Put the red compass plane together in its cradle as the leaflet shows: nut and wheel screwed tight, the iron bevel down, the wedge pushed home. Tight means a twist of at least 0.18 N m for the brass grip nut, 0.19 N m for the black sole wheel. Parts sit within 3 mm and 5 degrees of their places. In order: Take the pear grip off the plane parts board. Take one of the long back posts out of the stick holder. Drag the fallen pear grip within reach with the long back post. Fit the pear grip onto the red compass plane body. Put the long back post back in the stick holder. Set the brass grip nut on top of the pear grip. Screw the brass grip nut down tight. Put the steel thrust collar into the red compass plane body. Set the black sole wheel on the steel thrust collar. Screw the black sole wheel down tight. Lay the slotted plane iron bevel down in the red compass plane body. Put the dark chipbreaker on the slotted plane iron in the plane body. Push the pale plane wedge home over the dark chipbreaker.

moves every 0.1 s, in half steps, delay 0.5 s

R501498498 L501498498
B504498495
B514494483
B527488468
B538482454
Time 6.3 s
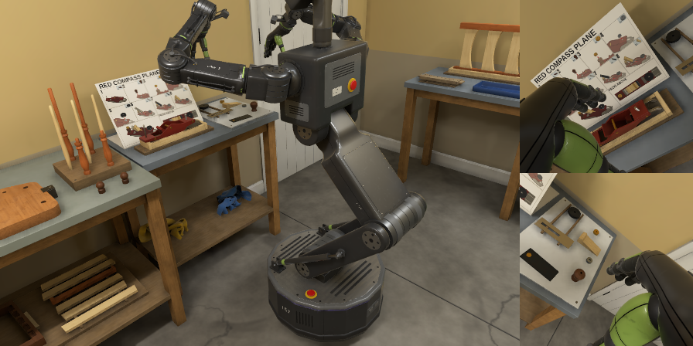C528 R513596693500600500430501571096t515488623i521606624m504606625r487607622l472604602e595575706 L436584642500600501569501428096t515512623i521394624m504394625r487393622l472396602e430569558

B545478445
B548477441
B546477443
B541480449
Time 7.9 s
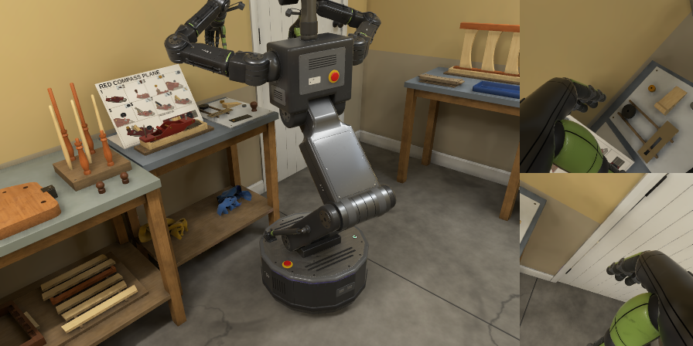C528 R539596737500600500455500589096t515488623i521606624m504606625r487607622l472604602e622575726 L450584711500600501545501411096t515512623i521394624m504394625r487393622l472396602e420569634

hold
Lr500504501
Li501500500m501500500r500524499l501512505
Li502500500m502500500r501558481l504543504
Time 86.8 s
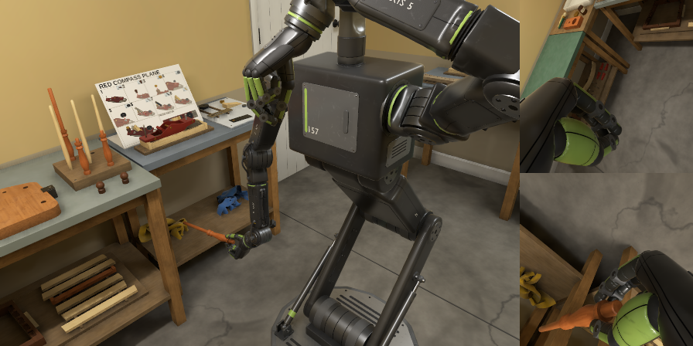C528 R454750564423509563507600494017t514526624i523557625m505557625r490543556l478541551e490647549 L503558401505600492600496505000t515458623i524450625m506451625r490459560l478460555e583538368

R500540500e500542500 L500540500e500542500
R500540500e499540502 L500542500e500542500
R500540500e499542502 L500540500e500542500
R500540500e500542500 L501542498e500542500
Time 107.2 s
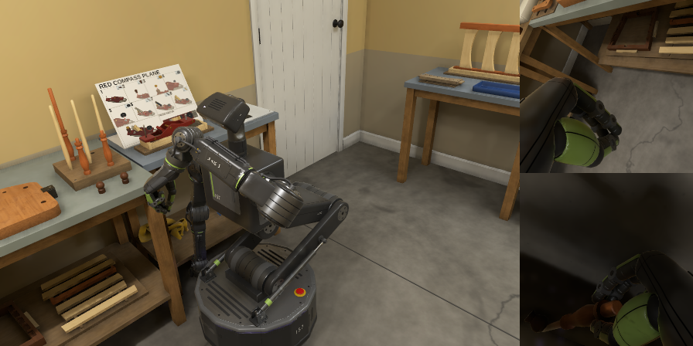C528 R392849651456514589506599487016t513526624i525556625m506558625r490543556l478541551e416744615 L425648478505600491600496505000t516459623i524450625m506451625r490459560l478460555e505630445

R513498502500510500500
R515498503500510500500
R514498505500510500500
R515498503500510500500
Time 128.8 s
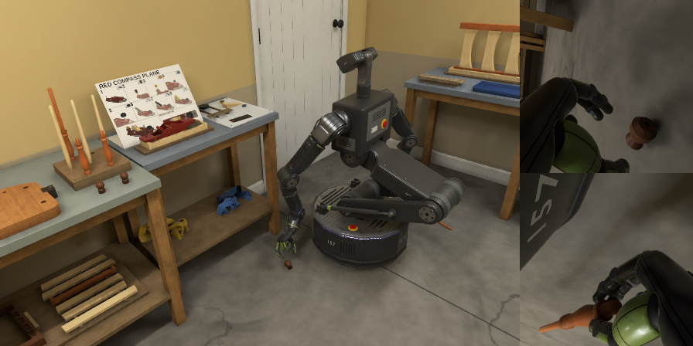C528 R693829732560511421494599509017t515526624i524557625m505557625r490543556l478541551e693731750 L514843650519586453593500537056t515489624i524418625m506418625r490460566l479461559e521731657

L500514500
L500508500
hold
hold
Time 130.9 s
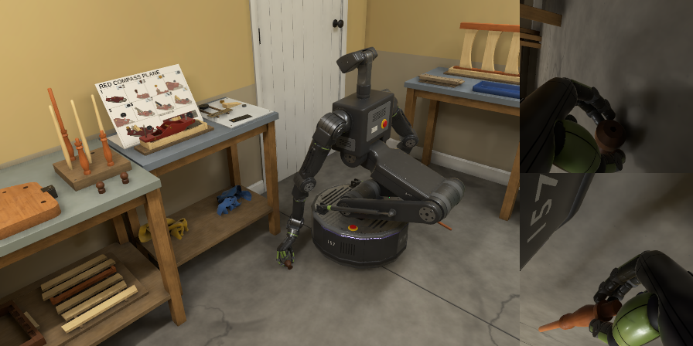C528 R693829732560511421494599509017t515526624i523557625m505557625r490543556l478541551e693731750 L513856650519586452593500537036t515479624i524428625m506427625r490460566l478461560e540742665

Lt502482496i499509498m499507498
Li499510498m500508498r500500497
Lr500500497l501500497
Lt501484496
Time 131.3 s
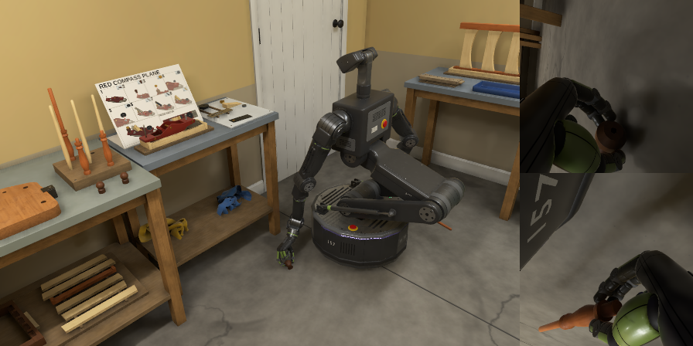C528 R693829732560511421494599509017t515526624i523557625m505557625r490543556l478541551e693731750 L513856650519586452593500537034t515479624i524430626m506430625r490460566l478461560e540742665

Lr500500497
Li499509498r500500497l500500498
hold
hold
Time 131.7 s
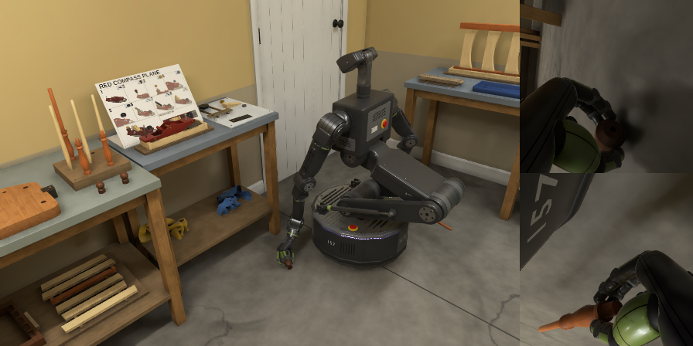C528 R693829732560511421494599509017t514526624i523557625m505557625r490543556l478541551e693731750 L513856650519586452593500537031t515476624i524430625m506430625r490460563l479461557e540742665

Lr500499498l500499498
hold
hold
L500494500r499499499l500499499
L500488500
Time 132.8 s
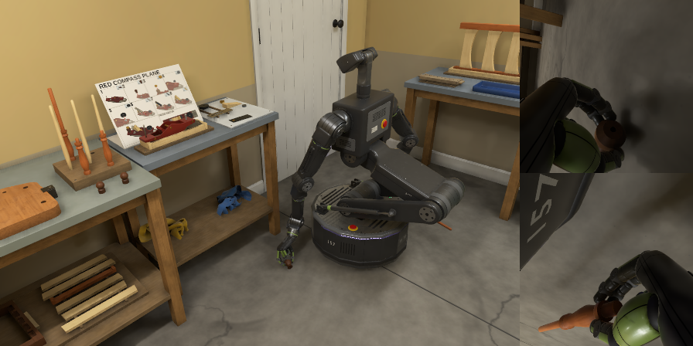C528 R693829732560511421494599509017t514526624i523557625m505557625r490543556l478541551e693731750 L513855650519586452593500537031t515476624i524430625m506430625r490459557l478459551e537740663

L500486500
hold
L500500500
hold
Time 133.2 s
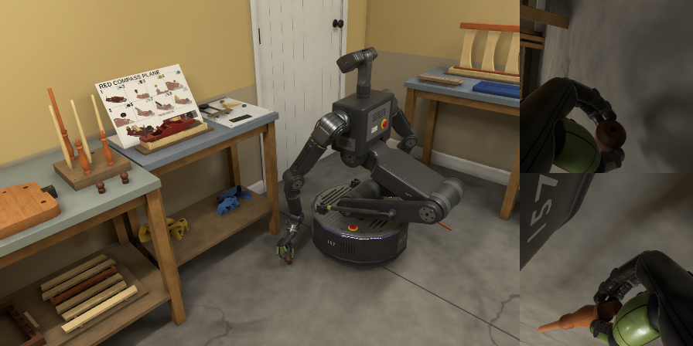C528 R693829732560511421494599509017t514526624i523557625m505557625r490543556l478541551e693731750 L513847650519586452593500537031t515476624i524430625m506430625r490457556l478458551e525734659

hold
hold
L500498500
R500492500e500494500 L500494500e499494502
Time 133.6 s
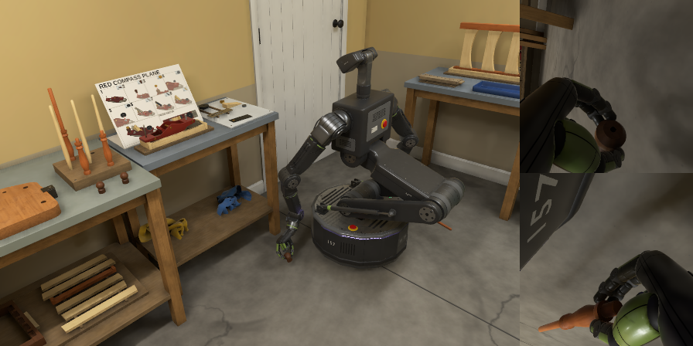C528 R693829732560511421494599509017t514526624i523557625m505557625r490543556l478541551e693731750 L513844650519586452593500537031t515476624i524430625m506430625r490457556l478458551e521731657

R500486500e500486500 L500486500e499486502
R500478500e498480499 L500480500e502480501
R500474500e498474499 L498474499e502474501
R500468500e500468500 L500468500e502468501
R497460500e500462500 L499462502e500462500
R499454502e503458500 L499456502e497458498
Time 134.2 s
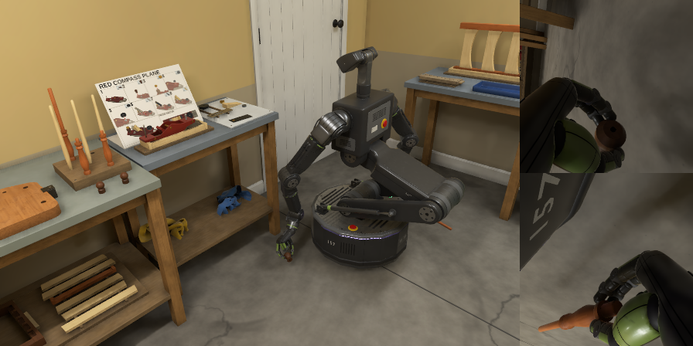C528 R693828732561511421494599509017t514526624i523557625m505557625r490543556l478541551e693731750 L513843650519586452593500538031t515476624i524430625m506430625r490457556l478458551e521731657

R500450500e507454500 L500450500e492454494
R500450500e509452501 L500450500e492452494
R500452500e504456501 L500454500e495456497
R500456500t504527491e500458500 L500460500e500460500
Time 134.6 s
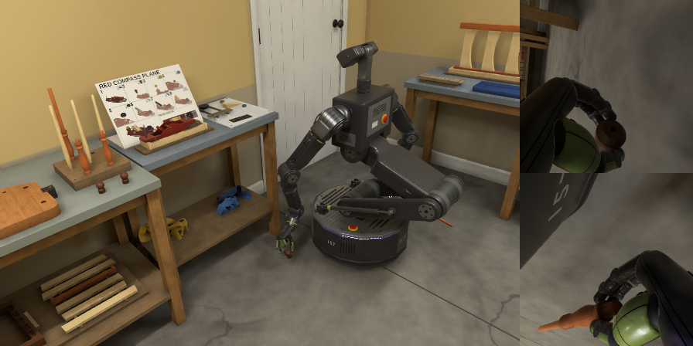C528 R693820732560511421494599509017t514526624i523557625m505557625r490543556l478541551e693723750 L513835650519586452593500538031t515476624i524430625m506430625r490457556l478458551e521723657

R500460500e498460499 L498460499e502460501
R500460500e497460500 L500460500e502458501
R500458500e500460500 L500458500e500458500
R500456500e502458501 L500458500e498458499
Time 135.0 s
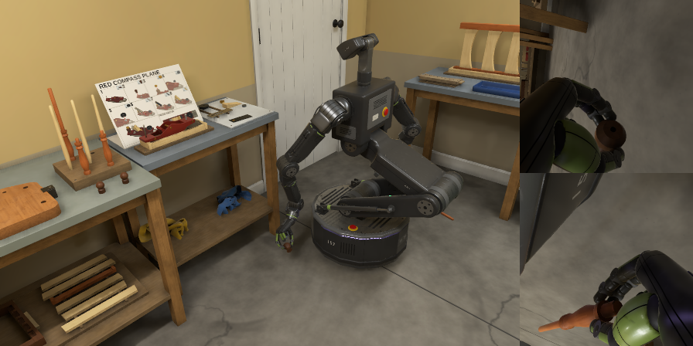C528 R693811732561511421494599509017t514526624i523557625m505557625r490543556l478541551e694715750 L514826650519586452593500537031t515476624i524430625m506430625r490457556l478458551e519715656

R500458500e500460500 L497460500e500460500
R500460500e498462499 L499462502e502462501
R500460500e498462499 L502462501e502462501
R499458502e500460500 L500458500e498458499
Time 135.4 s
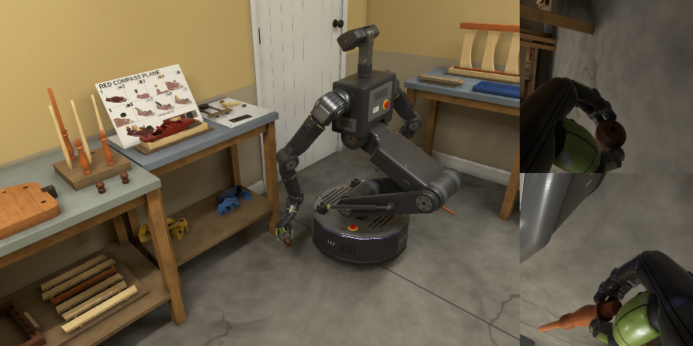C528 R693802731560511421494599509017t514526624i523557625m505557625r490543556l478541551e694706750 L514817650519586452593500538031t515476624i524430625m506430625r490457556l478458551e519706657

R499458502e500458500 L500458500e498458499
R500458500e500460500 L498460499e500460500
R500460500e500460500 L500460500e503460500
R500460500e497460500 L500460500e503460500
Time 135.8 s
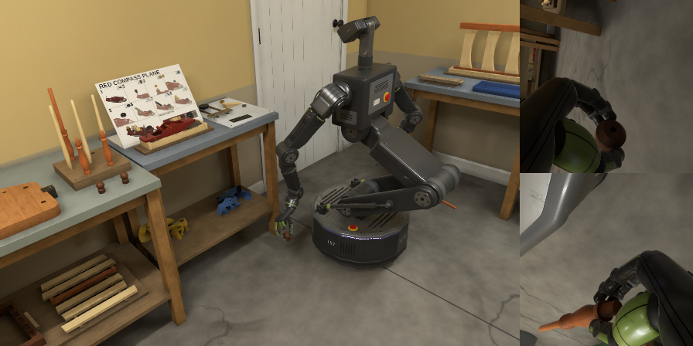C528 R693793731561511421494599509017t514526624i523557625m505557625r490543556l478541551e694697750 L513808650519586452593500538031t515476624i524430625m506430625r490457556l478458551e519697657

R498456499e500458500 L500458500e500458500
R498456499e500458500 L500458500e500458500
R500458500e500458500 L499458502e500458500
R499460502e497460500 L497460500e502460501
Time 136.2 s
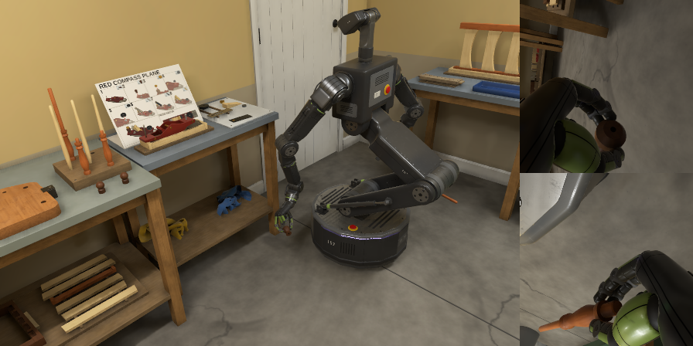C528 R693784732560511421494599509017t514526624i523557625m505557625r490543556l478541551e694689750 L514799650519586452593500538031t515476624i524430625m506430625r490457556l478458551e519688657

R499456502e500460500 L500458500e500458500
R500456500e500460500 L500460500e500460500
R500456500e503458500 L500458500e498458499
R500458500e500460500 L500460500e500460500
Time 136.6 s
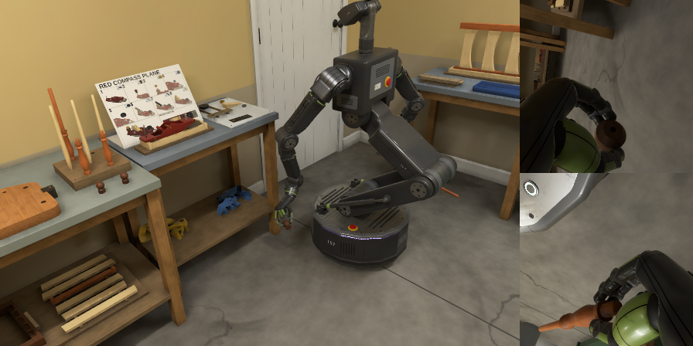C528 R693775731561511421494599509017t514526624i523557625m505557625r490543556l478541551e694680750 L514790650519586452593500538031t515476624i524430625m506430625r490457556l478458551e520679656

R500458500e500460500 L497458500e500458500
R499458502e500460500 L499458502e498458499
R497460500e498462499 L500460500e500460500
R500460500e497462500 L500462500e502462501
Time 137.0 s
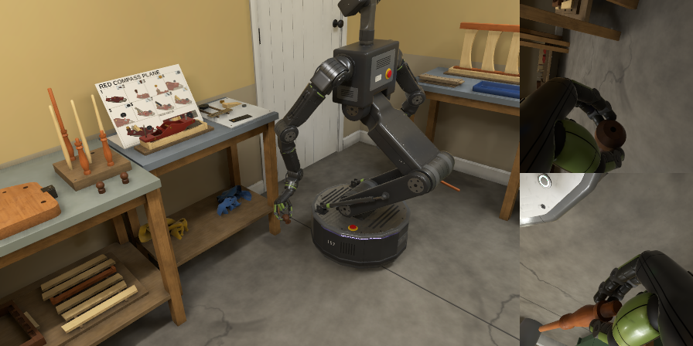C528 R693766731561511421494599509017t514526624i523557625m505557625r490543556l478541551e694671750 L513781650519586452593500538031t515476624i524430625m506430625r490457556l478458551e520670657

R500460500e497460500 L500460500e502460501
R499458502e500458500 L500458500e500458500
R497456500e500458500 L499458502e500458500
R500456500e500458500 L497458500e500460500
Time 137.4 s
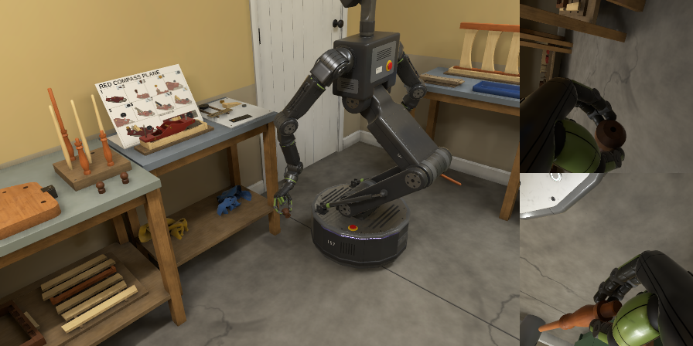C528 R693757732561511421494599509017t514526624i523557625m505557625r490543556l478541551e695662750 L514772650519586452593500538031t515476624i524430625m506430625r490457556l478458551e519661656

R500458500e500458500 L498458499e500460500
R500458500e500460500 L500458500e500460500
R497458500e500460500 L499458502t503484496e500460500
R500460500e498462499 L499462502e502462501
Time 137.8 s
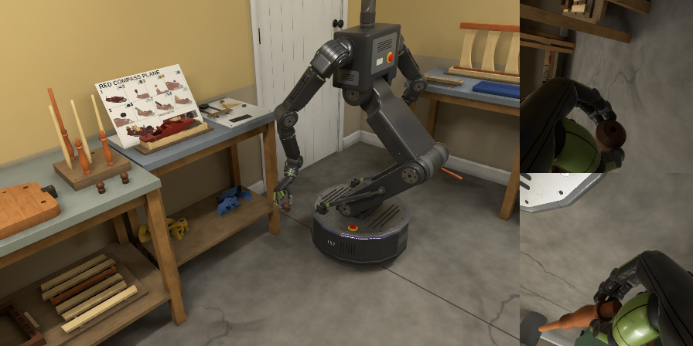C528 R693749732560511421494599509017t514526624i523557625m505557625r490543556l478541551e694653750 L514764650519586452593500538031t515476624i524430625m506430625r490457556l478458551e520653657

R500464500e496464499 L500466500e505464503
R500470500e490468500 L500472500e511468505
R497476500e490476500 L500478500e509476504
R497484500e496484499 L500484500e503484502
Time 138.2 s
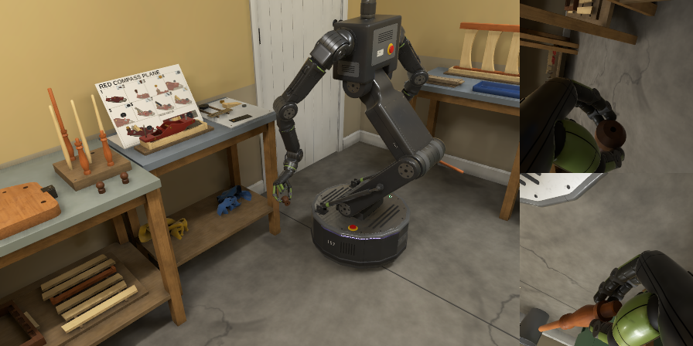C528 R693740731560511421494599509017t514526624i523557625m505557625r490543556l478541551e694644750 L514754650519586452593500538031t515476624i524430625m506430625r490457556l478458551e519644656

R499490502e500492500 L500490500e498492499
R500494500
hold
hold
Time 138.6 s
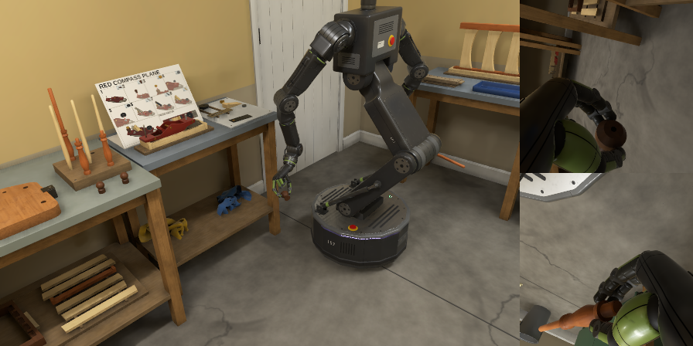C528 R693733731560511421494599509017t514526624i523557625m505557625r490543556l478541551e693636750 L513748650519586452593500538031t516476624i524430625m506430625r490457556l478458551e521636657

Lt500483496m499507498
hold
B499502500
B498507500
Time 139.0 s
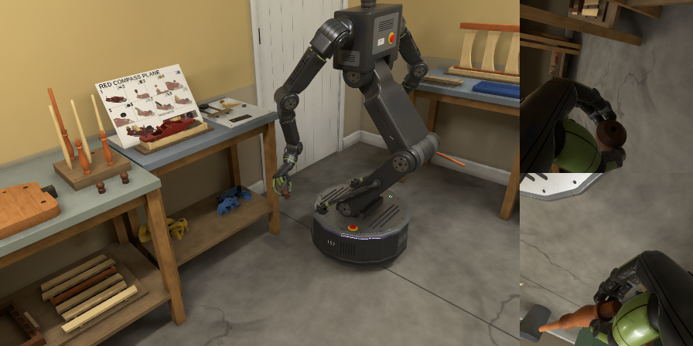C528 R693731732560511421494599509017t514526624i523557625m505557625r490543556l478541551e693634750 L514746650519586452593500537031t516476624i524430625m506430625r490457556l478458551e521634657

B495515499
B493523499
B490530499
B488537499
B486543498
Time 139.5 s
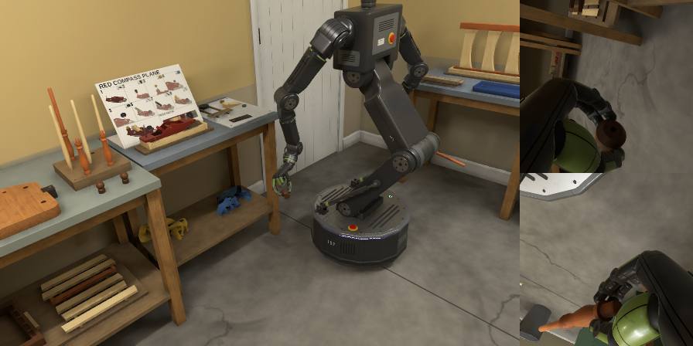C528 R693731731560511421494599509017t514526624i523557625m505557625r490543556l478541551e693634749 L513746650519585452593500538031t515476624i524430625m506430625r490457556l478458551e521634657

B485549498
B483554498
B481558498
B480562498
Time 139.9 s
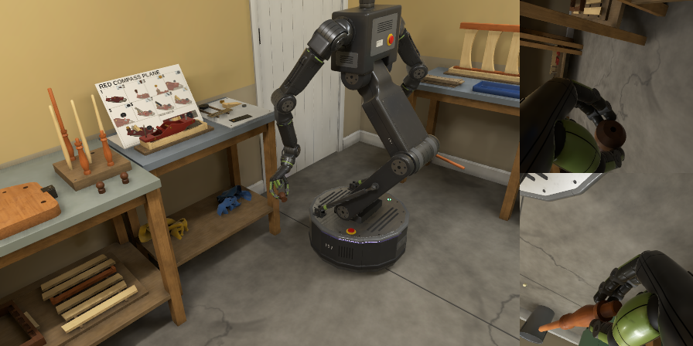C528 R688731721560511421494599509017t514526624i523557625m505557625r490543556l478541551e687634736 L508746640519585452593500537031t515476624i524430625m505430625r490457556l478458551e515634645

B479565498
B479567498
B479567498
B479567497
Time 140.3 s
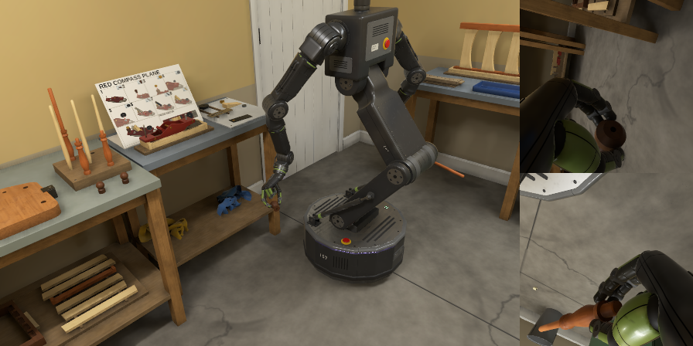C528 R679731703560511421494599509017t514526624i523557625m505557625r490543556l478541551e679634720 L499746622519585452593500537031t515476624i524430625m505430625r490457556l478458551e506634630

B478566497
B479564498
Rt502527491 B480561498
B482558498
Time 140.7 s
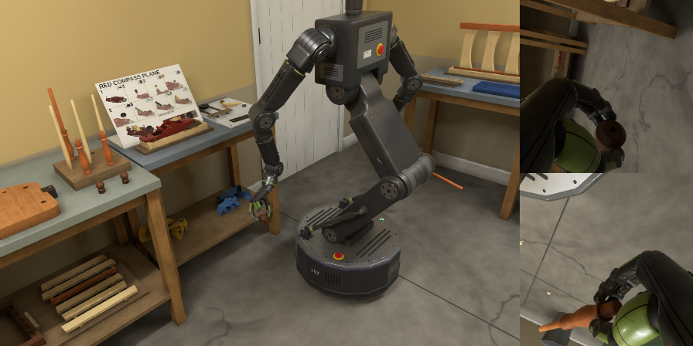C528 R666731676559511420494599509017t514526624i523557625m505557625r490543556l478541551e666634694 L485746597519586452593500536031t515476624i524430625m505430625r490457556l478458551e493634604

B483553498
B485548498
B487542498
B488536499
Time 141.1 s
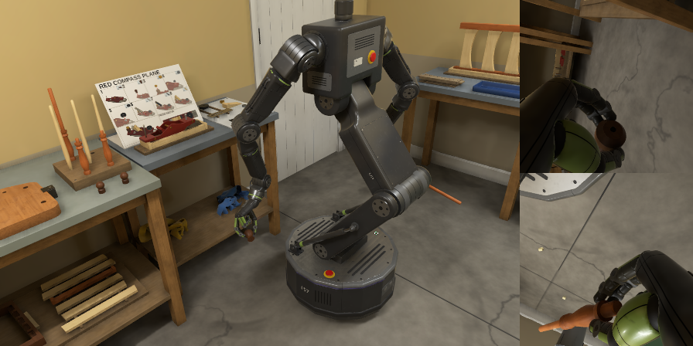C528 R652731648559511420494599509017t514526624i523557625m505557625r490543556l478541551e652634666 L471746570518586452593500536031t515476624i524430625m505430625r490457556l478458551e478634578

B490529499
B493522499
B496514500
B498506500
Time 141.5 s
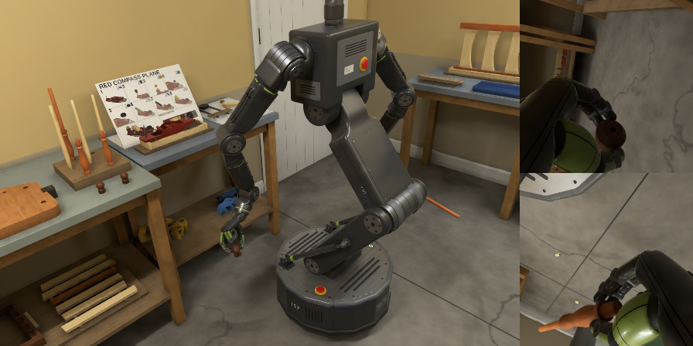C528 R640731626558511419494599509017t514526624i523557625m505557625r490543556l478541551e641634644 L459746549518586452594500535031t515476624i524430625m505430625r490457556l478458551e466634556

L500498503
hold
hold
hold
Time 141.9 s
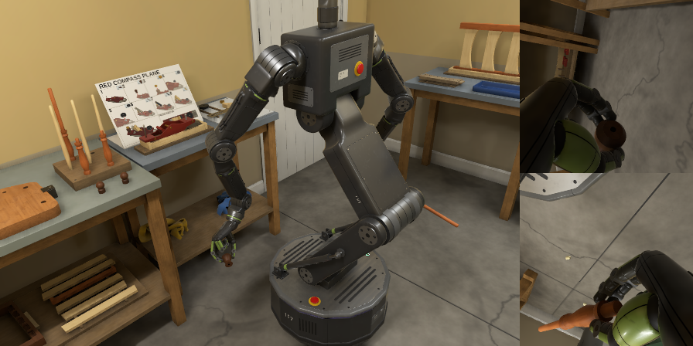C528 R634731613558511419494599509017t514526624i523557625m505557625r490543556l478541551e634634631 L452746537518586452594500535031t515476624i524430625m505430625r490457556l478458551e460634544

hold
L508490513506498502500
L516478529511494505500
L517464549517492507500
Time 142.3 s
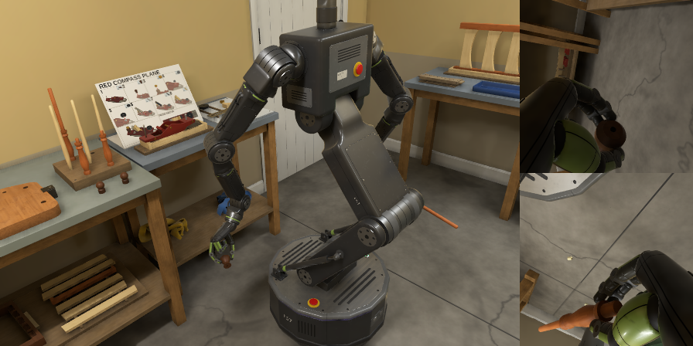C528 R633731612558511419494599509017t514526624i523557625m505557625r490543556l478541551e634634630 L451746536518586451594500535031t515476624i524430625m505430625r490457556l478458551e459634543

L512454563523490512500
L500442576530488517500
L486432586532486520500e462462498
L476424586534486522500
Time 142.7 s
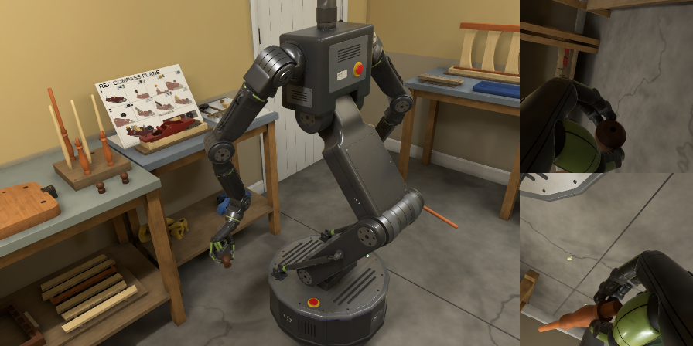C528 R633731612558511419494599509017t514526624i523557625m505557625r490543556l478541551e634634630 L453745538517587454593500536031t515476624i524430625m505430625r490457556l478458551e457632542

L469420581534486522500e476470475
L464416575534486522500e489484453
L458414566533486523500e497492449
L454410561534488524500e500492456
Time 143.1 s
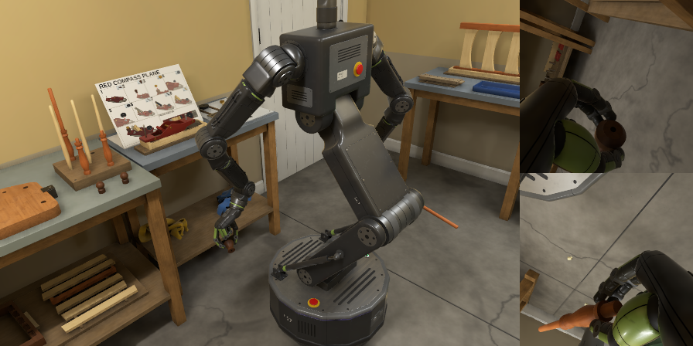C528 R633731612558511419494599509017t514526624i523557625m505557625r490543556l478541551e634634630 L454734553511596473590502543031t515476624i524430625m505430625r490457556l478458551e450625541

L452406557534488524500e504494456
L454406551531486525500e513504455
L454402543531486525500e519510457
L454400536531486525500t500484496m501507498e522512459
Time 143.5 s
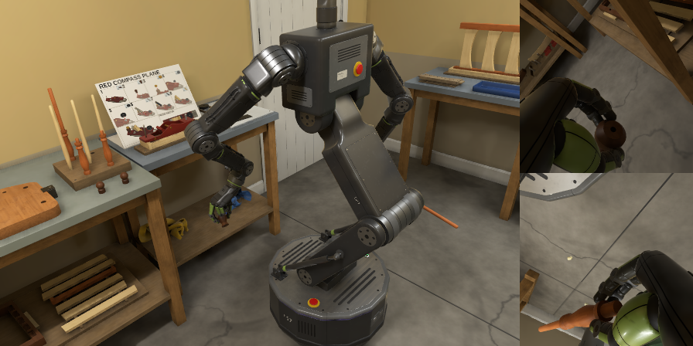C528 R633731612558511419494599509017t514526624i523557625m505557625r490543556l478541551e634634630 L447716571496600498584504553031t515476624i524430625m505430625r490457556l478458551e446621533

L452398532533486526500e527516463
L454396526531486525500e530520468
L458394521531486525500e535524476
L460392515531486525500e538530481
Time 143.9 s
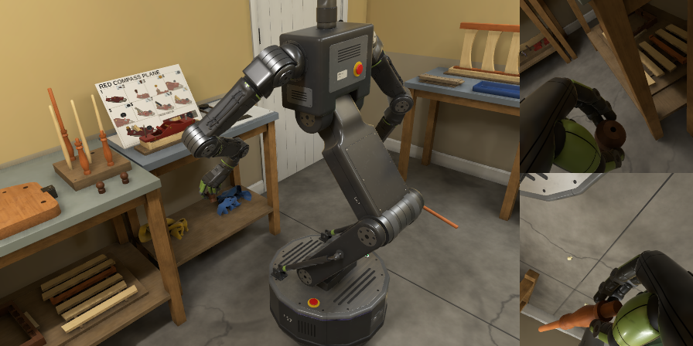C528 R633731612558511419494599509017t514526624i523557625m505557625r490543556l478541551e634634630 L437698583480596518579505562031t515476624i524430625m505430625r490457556l478458551e447620526

L459394513531486525500e541534490
L451398517528488523500e543540509
L441406527523490519500t503484496e541544532
L432418540516494516500e517530552
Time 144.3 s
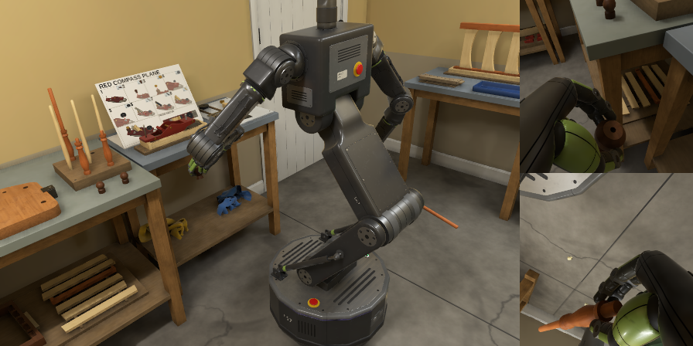C528 R633731612558511419494599509017t514526624i523557625m505557625r490543556l478541551e634634630 L427675591460584537571503570031t514476624i524431625m507430625r490457556l478458551e453623518

L426428553510498514500e483506562
L420434563503502510500e461486568
L418440567499506504500e454476571
L416444573497510500500e453468572
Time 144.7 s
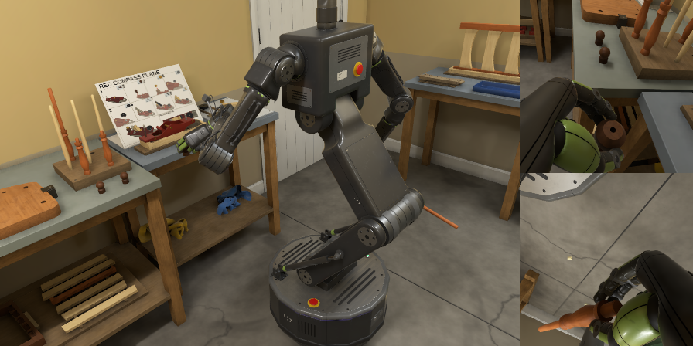C528 R633731612558511419494599509017t514526624i523557625m505557625r490543556l478541551e634634630 L417651595443565550564497577031t514476624i524431625m507430625r490457556l478458551e461630517

L420452573495512497500e458464573
L428460567495512494500e464462568
L442472557495510494500e472466556
L457482543495510494500e480472542
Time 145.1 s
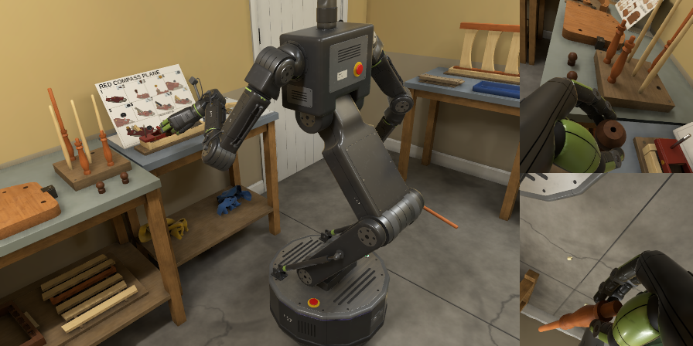C528 R633731612558511419494599509017t514526624i523557625m505557625r490543556l478541551e634634630 L401634606436556553563497578031t515476624i524431625m507430625r490457556l478458551e459632530

L468490534497508493500e487478532
L480494520499506494500
L489496512498504496500
L494498505
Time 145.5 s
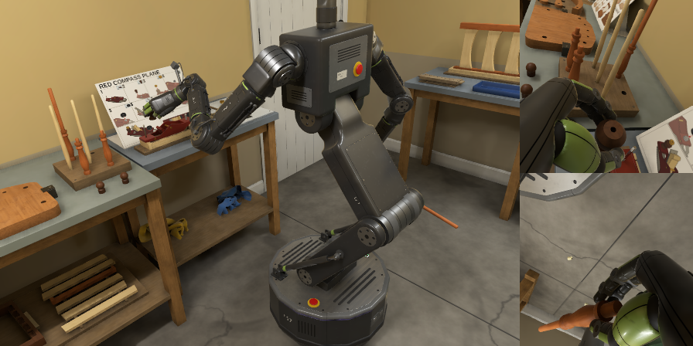C528 R633731612558511419494599509017t514526624i523557625m505557625r490543556l478541551e634634630 L382622623442559556569498573031t515476624i524431625m507430625r490457556l478458551e448623549

hold
L501500498
hold
hold
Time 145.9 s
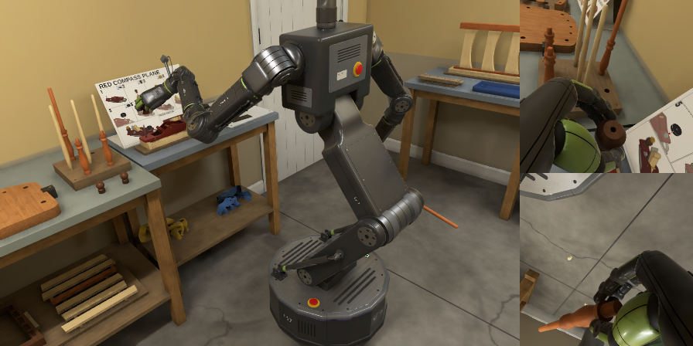C528 R633731612558511419494599509017t514526624i523557625m505557625r490543556l478541551e634634630 L377621629447562558572497569031t515476624i524431625m507430625r490457556l478458551e446620553

hold
hold
L500498497
hold
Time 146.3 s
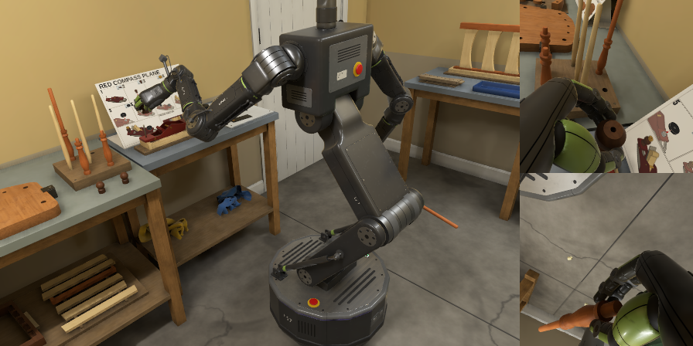C528 R633731612558511419494599509017t514526624i523557625m505557625r490543556l478541551e634634630 L376620630448563558573497569031t515476624i524431625m507430625r490457556l478458551e446619555

Rt504528491
L501500498
hold
L497500500500504500500t503484496m499508497
L490500503500510500500
L485504504500518500500
L478506507500526500500
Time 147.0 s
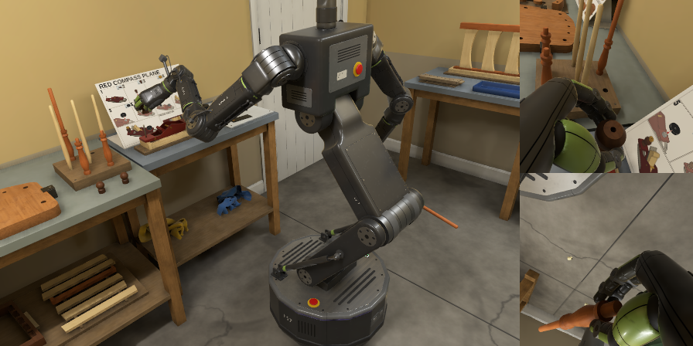C528 R633731612558511419494599509017t514526624i523557625m505557625r490543556l478541551e634634630 L376620630448563558573497569031t515476624i524431625m507430625r490457556l478458551e446619554

L475506507501536498500
L477508508501542498500
L479510505500546500500e484480454
L483508503500548500500e482476453
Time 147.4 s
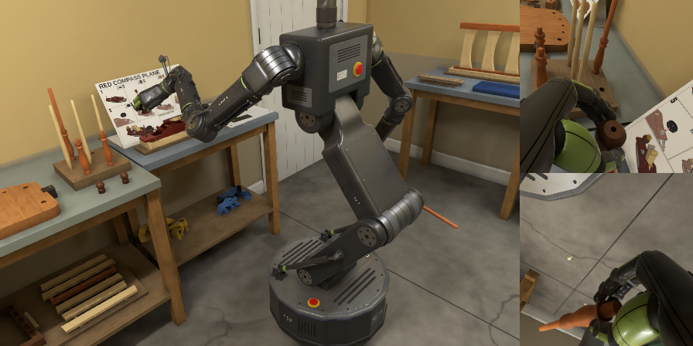C528 R633731612558511419494599509017t515526624i523557625m505557625r490543556l478541551e634634630 L375621630451563560576497565030t516476624i524431625m506431624r490457556l478458551e446619553

L488508499501548498500e484476457
L497510498501548498500e485476462
L500512497503544500500e487476471
L495518497502536501500
